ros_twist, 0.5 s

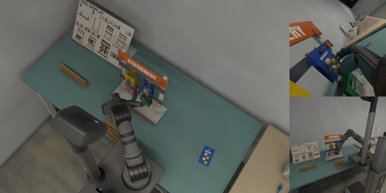R 430 222 1002, 100 -1 -1, -1 -100 1, 35, tips 13 15 104, 20 62 105, 6 62 106. Base. Camera -176 -153 2453, 37 23 -90, 59 -80 4

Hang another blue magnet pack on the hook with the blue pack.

twist: {linear: {x: 0.004, y: 0.001, z: -0.003}, angular: {x: 0.00, y: 0.00, z: 0.00}}
gripper: {position: 0.020}
thumb: {thumb_x: -0.001, thumb_y: -0.006, thumb_z: 0.001}
index: {index_x: 0.002, index_y: 0.004, index_z: 0.001}
middle: {middle_x: -0.001, middle_y: 0.003, middle_z: 0.000}
cmd_vel: {linear: {x: 0.000, y: 0.000}, angular: {z: 0.000}}
